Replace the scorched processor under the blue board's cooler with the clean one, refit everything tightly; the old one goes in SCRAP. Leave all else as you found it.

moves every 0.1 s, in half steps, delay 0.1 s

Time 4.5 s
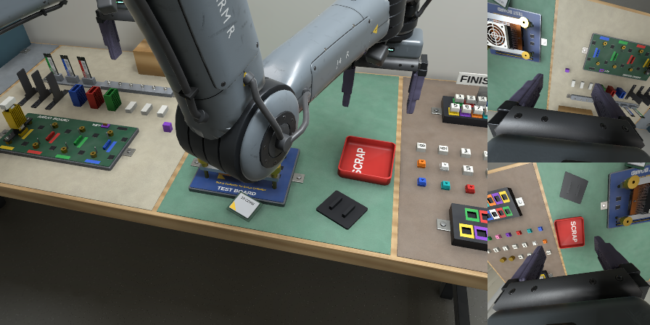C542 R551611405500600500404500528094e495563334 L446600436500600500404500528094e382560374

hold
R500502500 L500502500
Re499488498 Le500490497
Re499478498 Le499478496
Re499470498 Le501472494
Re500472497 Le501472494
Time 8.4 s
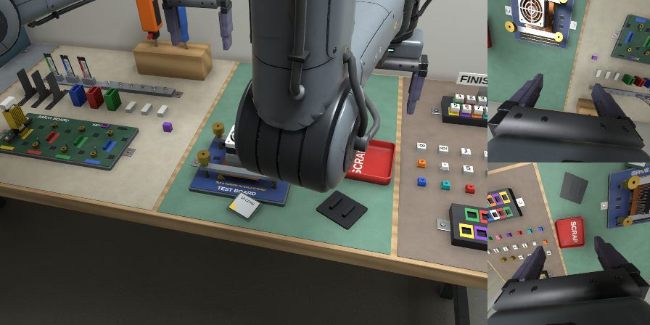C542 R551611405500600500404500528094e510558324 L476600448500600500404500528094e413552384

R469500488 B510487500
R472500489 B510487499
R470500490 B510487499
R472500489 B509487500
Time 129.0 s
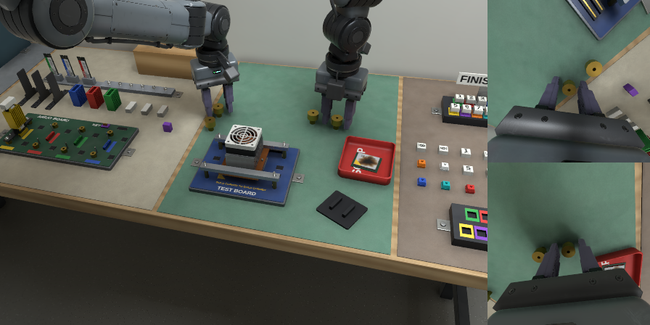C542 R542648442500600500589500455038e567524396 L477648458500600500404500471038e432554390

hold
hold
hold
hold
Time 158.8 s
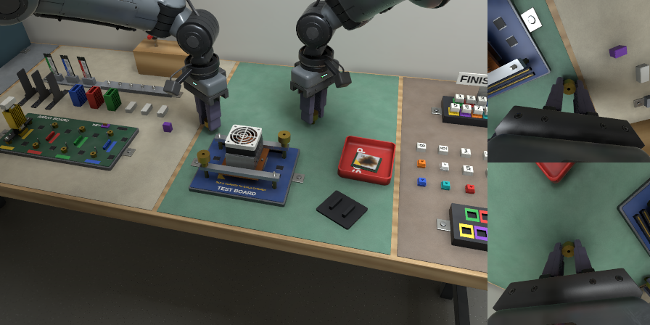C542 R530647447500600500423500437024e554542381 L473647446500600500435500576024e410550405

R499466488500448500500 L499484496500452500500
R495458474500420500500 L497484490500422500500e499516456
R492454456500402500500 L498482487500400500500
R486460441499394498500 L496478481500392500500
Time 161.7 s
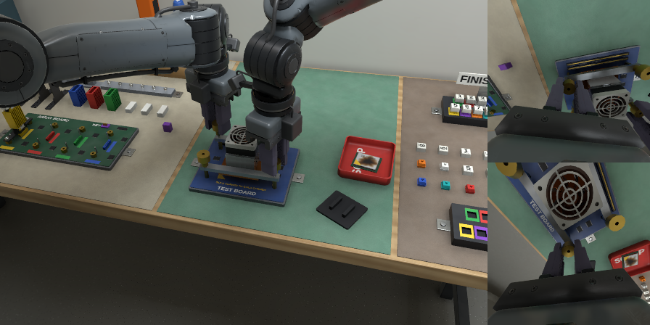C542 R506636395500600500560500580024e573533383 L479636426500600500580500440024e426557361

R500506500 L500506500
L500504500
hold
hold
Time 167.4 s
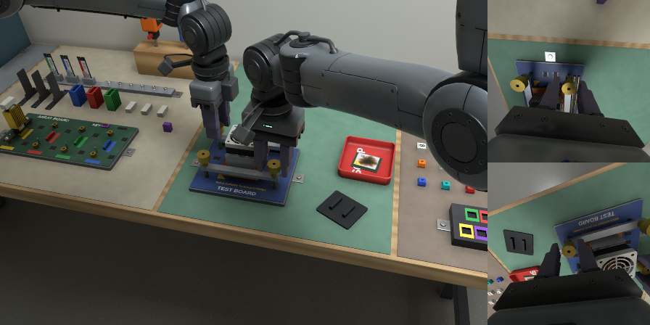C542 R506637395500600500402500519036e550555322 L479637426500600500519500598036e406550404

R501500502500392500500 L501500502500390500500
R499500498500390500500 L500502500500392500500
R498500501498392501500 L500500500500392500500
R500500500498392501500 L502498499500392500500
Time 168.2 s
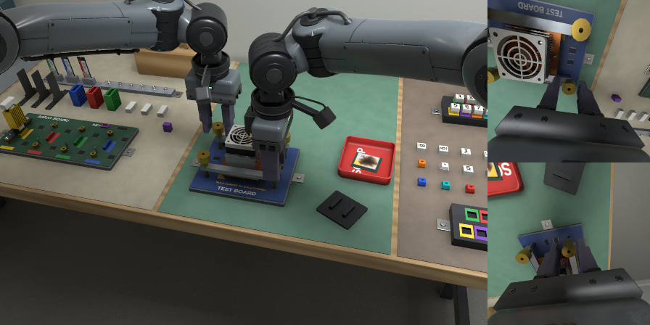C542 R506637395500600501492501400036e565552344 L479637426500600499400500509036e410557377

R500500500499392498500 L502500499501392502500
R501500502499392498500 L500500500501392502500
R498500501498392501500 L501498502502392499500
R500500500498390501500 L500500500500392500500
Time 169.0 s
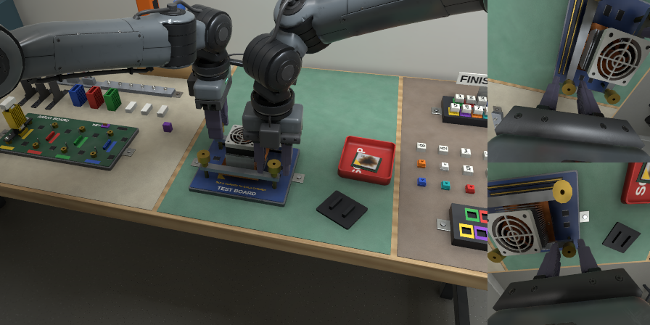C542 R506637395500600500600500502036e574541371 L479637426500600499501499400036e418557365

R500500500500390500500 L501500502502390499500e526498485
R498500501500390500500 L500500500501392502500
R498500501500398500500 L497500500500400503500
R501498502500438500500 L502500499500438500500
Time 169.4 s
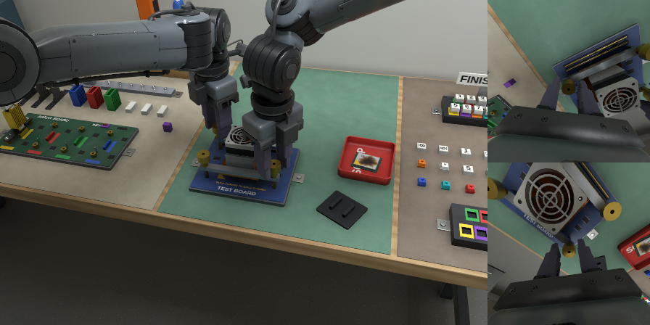C542 R506637395500600501567499574036e573534382 L479637426500600500574500433036e425557362

R500498500497478500500 L502500499500480500500
L497500500501498502500
R498500501500502500465 L500500503501500502465
L500500500
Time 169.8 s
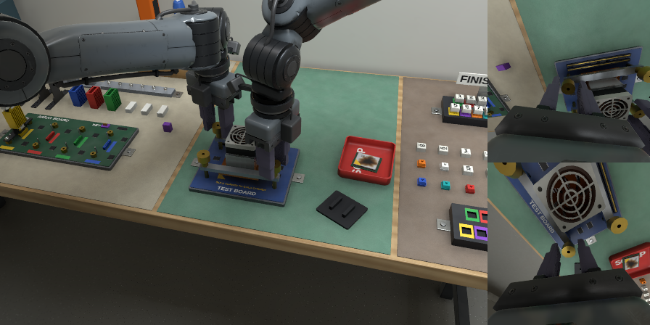C542 R506637396500600500560500580036e573533384 L479637426500600500580500440036e426557362

hold
R500500500 L500500500500502500500
L500500500
hold
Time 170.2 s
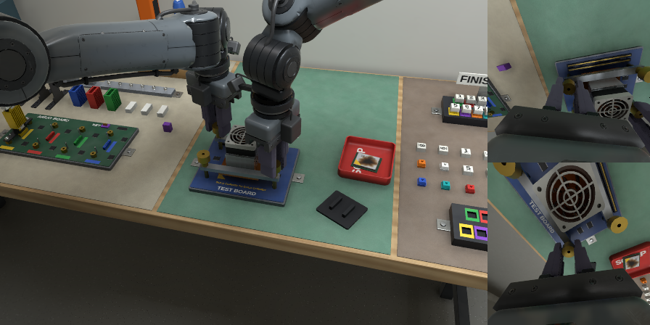C542 R506637395500600500560500580024e573533384 L479637426500600500580500440024e426557362

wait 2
R500500500500546500500 L502500499500546500500
R500500500500592500500 L502500499500592500500
R500500500500608500500 L502500499500608500500
R500500500500610500500 L502500499500610500500
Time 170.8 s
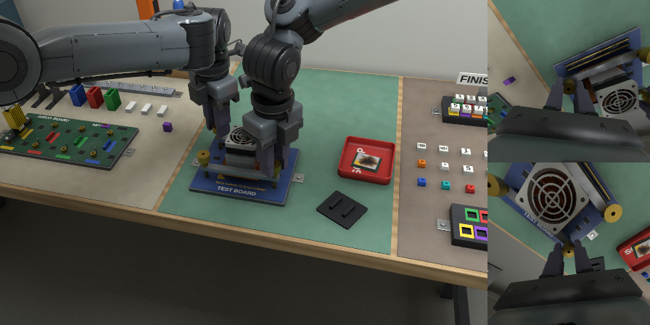C542 R506637395500600500589500546024e574537376 L479637426500600500546500411024e420557364

R500500500500610500500 L502500499500610500500
R500500500500610500500 L502500499500610500500
R500500500500610500500 L502500499500610500500
R498500501500610500500 L502500499498610501500
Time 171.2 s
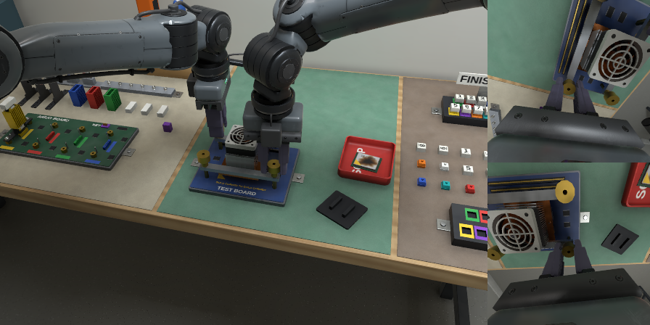C542 R506637395500600500594500465024e573544364 L479637426500600500464500407024e415557367

R498500501500610500500e481530437 L503500500498608501500
R498500501500610500500 L503500500500608500500e484500532
R498500501500610500500 L503500500500610500500
R498500501500610500500 L503500500500610500500
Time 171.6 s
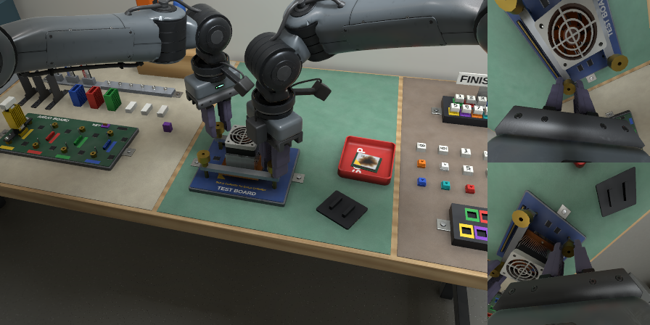C542 R506637395500600500536500407024e568550351 L479637426500600500407500464024e411557373

R498500501500610500500 L503500500500608500500
R497500502500610500500 L503500500500608500500e491494549
R497500502500610500500 L503500500500608500500
R497500502500610500500 L503500500500610500500
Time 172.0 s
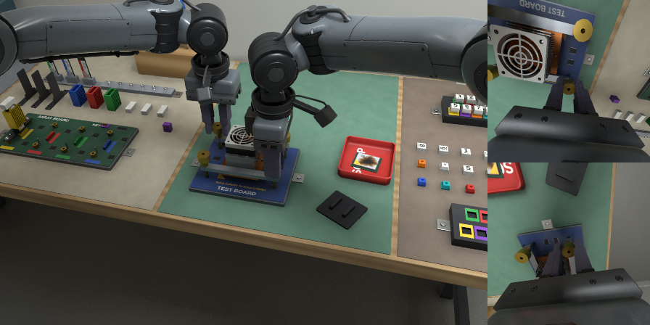C542 R506637395500600500455500411024e561554337 L479637426500600500411500545024e409556383

R497500502500610500500 L503500500500610500500
R498500504500610500500 L503500500500610500500
R500500503501610502500 L503500500499608498500
R500500503501610502500 L503500500499608498500
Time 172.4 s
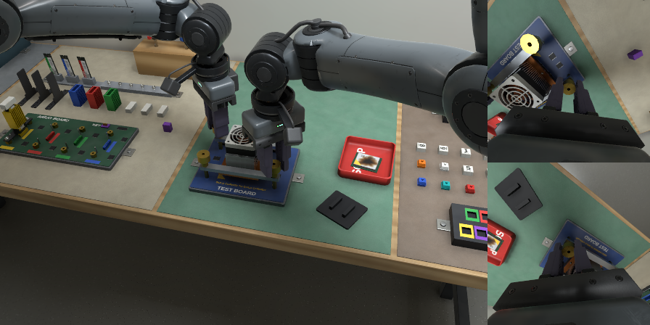C542 R506637395500600500404500474024e553555325 L479637426500600500474500597024e407553397

R500500503500608500500 L503500500500608500500
R500500503500608500500 L503500500500608500500
R500500503500610500500 L503500500500610500500
R500500503500608500500 L503500500500610500500
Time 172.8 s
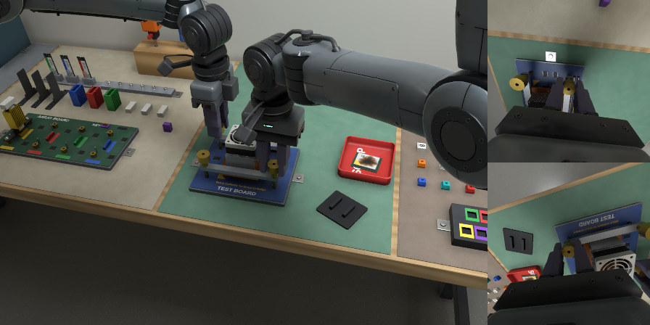C542 R506637395500600500416500554024e546555319 L479637426500600500554500584024e407547410

R500500503500608500500 L503500500500608500500
R500500503500608500500 L502500499500608500500
R501500502500608500500 L502500499500608500500
R501500502500610500500e465500493 L502500499498610501500
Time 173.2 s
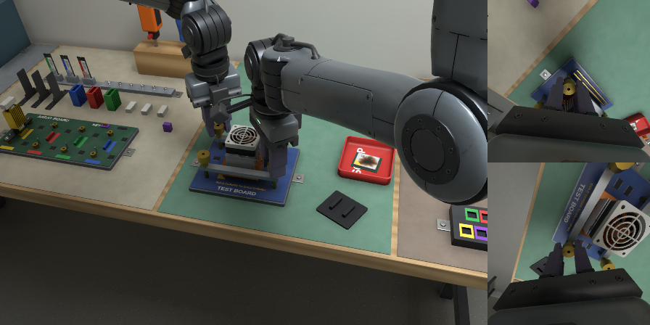C542 R506637395500600500484500599024e539555316 L479637426500600500599500516024e408541421

R501500502500610500500 L502500499498610501500
R501500502500608500500 L502500499500608500500
R501500502500608500500 L502500499500610500500
R501500502500602500511 L502500499500602500511
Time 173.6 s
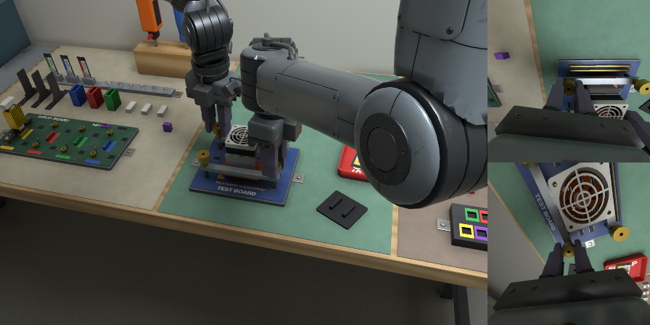C542 R506637395500600500563500578024e529555316 L479637426500600500578500437024e412534430

R500500500500562500500 L502500499500562500500
R500500500500520500500 L502500499500522500500
hold
hold
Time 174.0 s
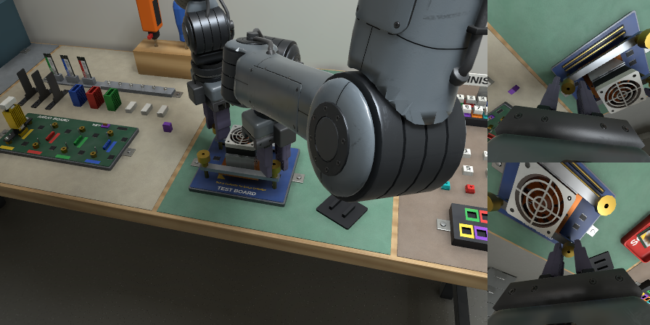C542 R506637395500600500587500548026e523554316 L479637425500600500548500412035e414531432

hold
hold
hold
R500500500500454500500e534504495 L501500502500452500500
R500500500500408500500 L501500502500406500500
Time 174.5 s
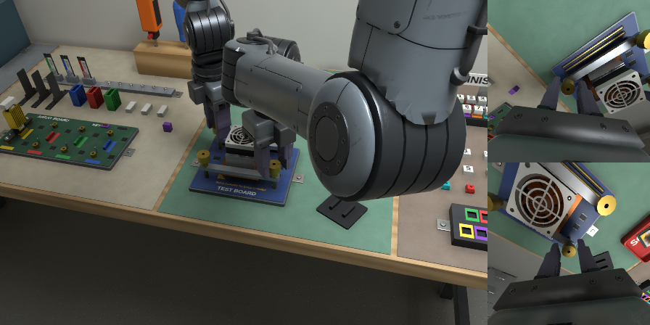C542 R505637395500600500585500553035e526555316 L480637426500600500553500415035e413533431

R503500500500392500500 L499502498500392500500
R498500501501388502500 L498500501500390500500
R500500500501390502500 L498500501500390500500
R502500499500392500500 L502500499500392500500
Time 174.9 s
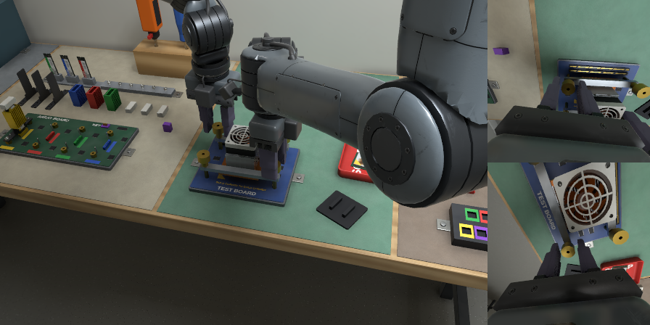C542 R506637395500600500518500598035e537555316 L479637426500600500598500481035e409539423

R500500500500392500500 L500500500500392500500
R500500500498390501500 L500500500500390500500
R500500500498390501500e534500515 L500500500501390502500
R500500500501392502500 L500500500501390502500
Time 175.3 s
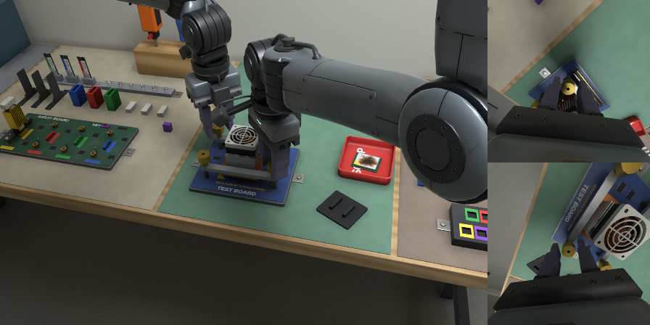C542 R506637395500600500439501579035e546555319 L479637426500600500580500560035e407546413

R500500500501392502500 L503500500500390500500
R497500500498392501500 L499502498500392500500
R500500500499392498500 L500500500500392500500
R500500500500392500500 L500500500500390500500
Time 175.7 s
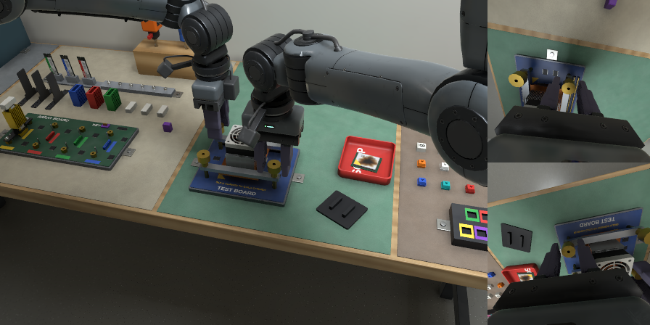C542 R506637395500600500400500508035e552555324 L479637426500600500509500600035e407552400

R500500500498392501500 L500500500501390502500
R498500501498392501500e530496550 L500500500501392502500
R498500501500390500500 L501500502502392499500
R503500500500392500500 L501500502502392499500
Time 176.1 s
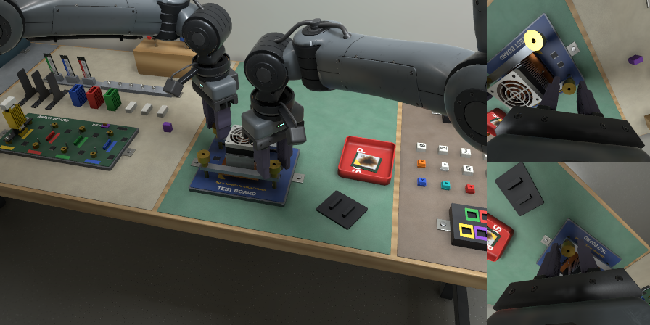C542 R506637395500600500427500431035e560554335 L479637426500600499432500573035e409556386

R499500498498392501500 L499500498501392502500
R500502500500392500500 L502500499501392502500
R501500502500392500500 L501500502500392500500
R502500499499392498500 L501500502502392499500
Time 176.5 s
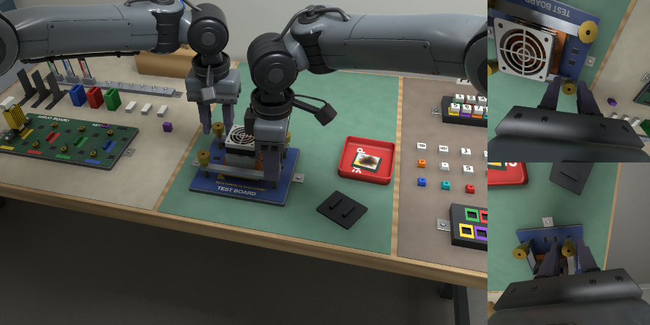C542 R506637395500600501502501400035e568550349 L479637426500600499400500498035e411557375

R497500500500392500500 L500500500503392500500
R498500501498392501500 L498500501501392502500
R501500502500390500500 L500500500500392500500
R500500500500390500500 L501498502501392502500e512502483
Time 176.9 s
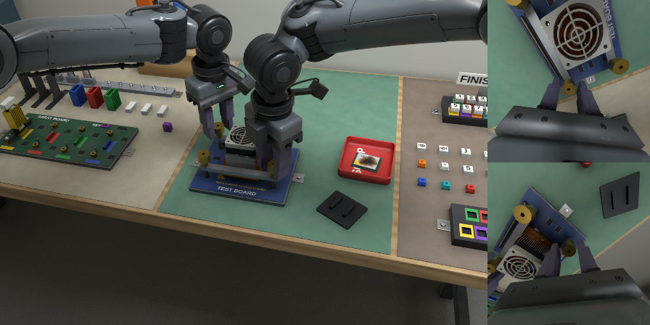C542 R506637395500600500576500435035e572545362 L479637426500600499435499424035e415557368

R500500497499392498500 L500500500501392502500
R498500501500392500500 L500500503503390500500
R500500500500390500500 L500500500500390500500
R500500500500390500500 L502500499500392500500
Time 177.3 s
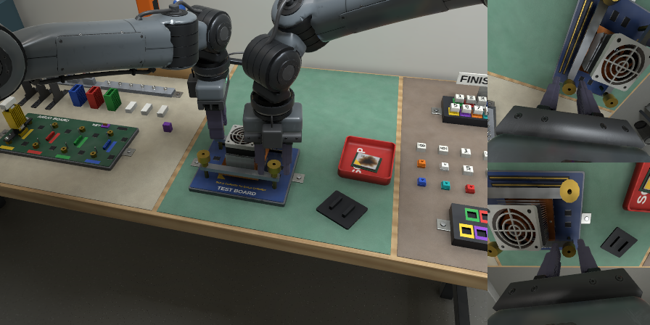C542 R506637395500600500599500512035e574538375 L479637426500600500513500401035e420557364

R498498501498392501500 L500500500501392502500e530496490
R500498500498400501500 L499500498501400502500
R500500500500436500500 L498500501501438502500
hold
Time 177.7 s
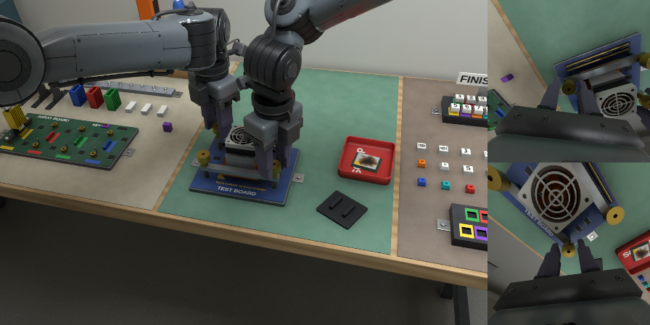C542 R506637395500600500563500578035e573532384 L479637426500600500578500437035e426557361

L498500501500498500500
R498500501500500500465 L500500500500500500465
R500500500
hold
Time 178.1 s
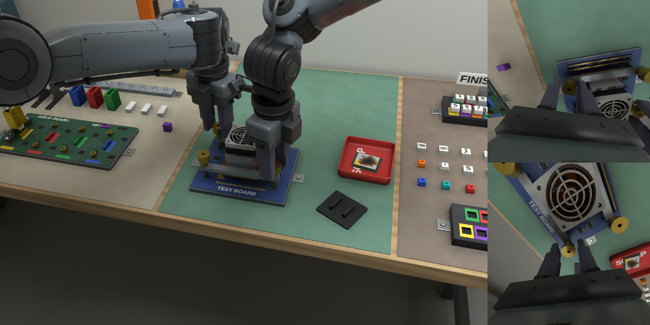C542 R506637395500600500559500580035e573532384 L479637426500600500580500440035e427557362

hold
hold
hold
hold
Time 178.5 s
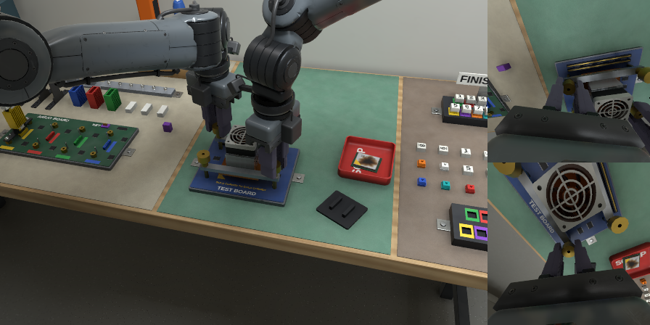C542 R506637395500600500559500580024e573532384 L479637426500600500580500440024e427557362

hold
R500500500500548500500 L500500500500546500500
R500500500500594500500 L500500500500592500500
R500500500500608500500 L500500500500608500500
R500500500500608500500 L500500500500610500500
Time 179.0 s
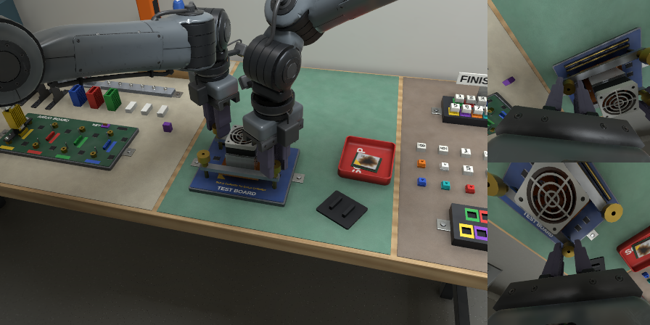C542 R506637395500600500589500546024e574537377 L479637426500600500547500412024e421557363

R500500500500608500500 L500500500500610500500
R500500500500610500500 L498500501500610500500e467502522
R500500500500608500500 L498500501500610500500
R500500500500608500500 L500500503500612500500
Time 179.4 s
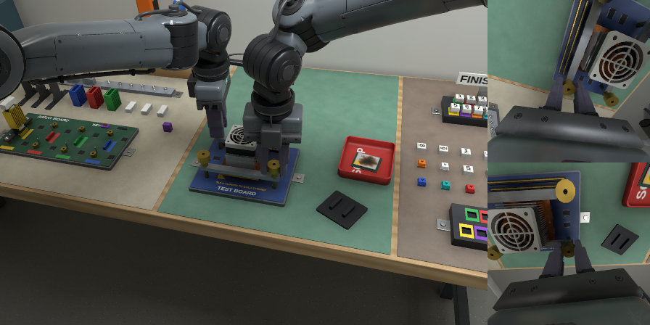C542 R506637395500600500594500466024e573544365 L479637426500600500466500406024e414558367

R500500500500610500500 L500500503500612500500
R500500500500610500500 L500500503500610500500
R498500501500608500500 L500500503500608500500
R498500501500608500500e472524431 L500500503500610500500
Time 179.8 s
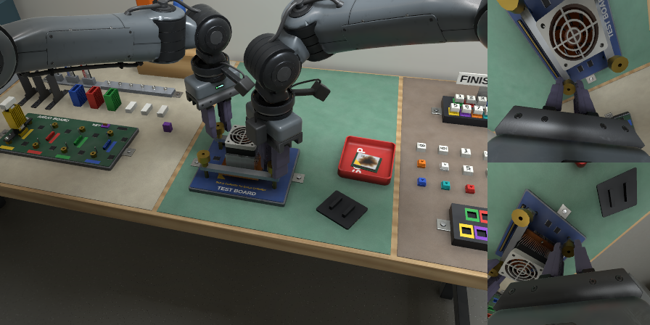C542 R506637395500600500538500407024e569549352 L479637426500600499408500462024e411557373

R498500501500608500500 L500500503500610500500
R498500501500608500500 L502500503502610499500e486494555
R498500501500608500500 L502500503502610499500
R498500501500608500500 L502500503502610499500
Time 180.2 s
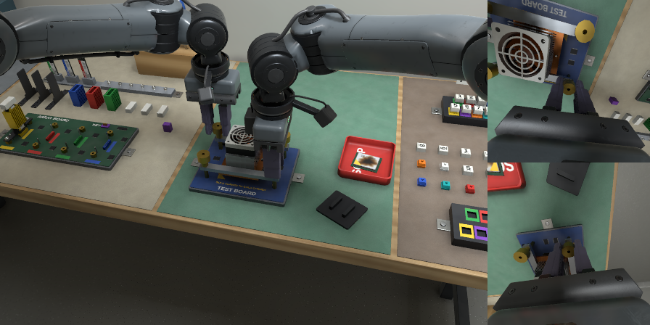C542 R506637395500600500457500410024e561554337 L479637426500600499410500543024e409556383

R498500501500608500500 L502500503502610499500
R498500501500610500500 L502500503502610499500
R498500501500608500500 L502500503502610499500
R498500501500608500500 L504500502500610497500
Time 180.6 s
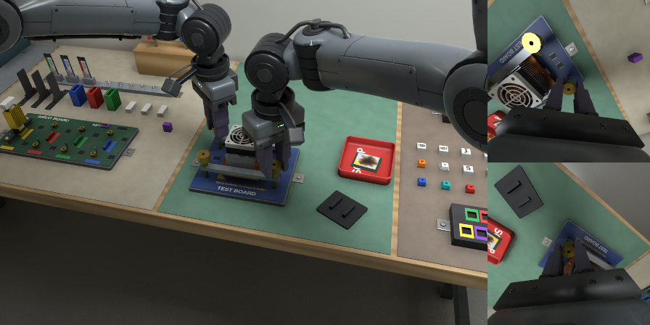C542 R506637395500600500404500471024e553555326 L479637426499600500470500595024e407553397

R500500500500608500500 L504500502499610498500
R500500500500608500500 L504500502500610500500
R500500500500608500500 L503500500500610500500
R500500500500608500500 L503500500500610500500
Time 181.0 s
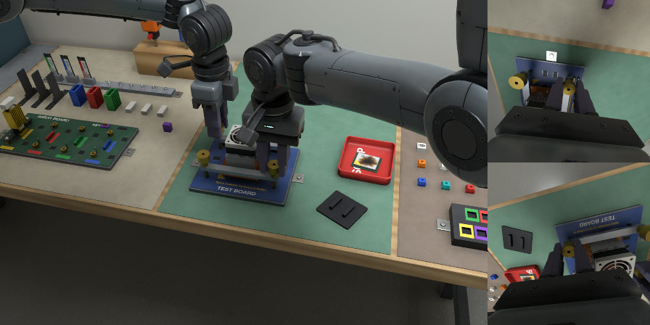C542 R506637395500600500414500551024e547555319 L479637426500600500550500586024e407547410

R500500500500608500500 L503500500499610498500
R500500500500608500500 L503500500499610498500
R500500500500608500500e470502493 L503500500500610500500
R500500500500608500500 L503500500500610500500
